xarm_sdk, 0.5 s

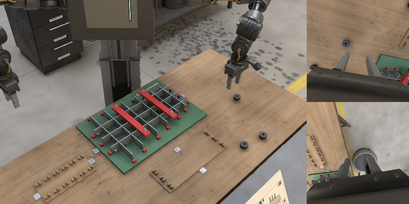R 420 -379 204, 0 0 -100, -70 -72 0, 50. L 226 534 131, 0 -1 -100, 67 -74 1, 50. Base. Camera 1426 159 1124, -74 1 -68, 1 100 1
right.set_servo_cartesian([419.8, -378.9, 204.3, -179.9, 0.2, -44.3])
right.set_gripper_position(385)
left.set_servo_cartesian([225.9, 534.0, 130.9, 179.5, 0.3, 41.9])
left.set_gripper_position(385)
base.move(0.0, 0.0, 0.0)

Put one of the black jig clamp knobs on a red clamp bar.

right.set_servo_cartesian([420.3, -379.2, 204.1, -179.9, 0.2, -44.3])
left.set_servo_cartesian([187.9, 575.5, 107.5, 180.1, -0.1, 41.8])
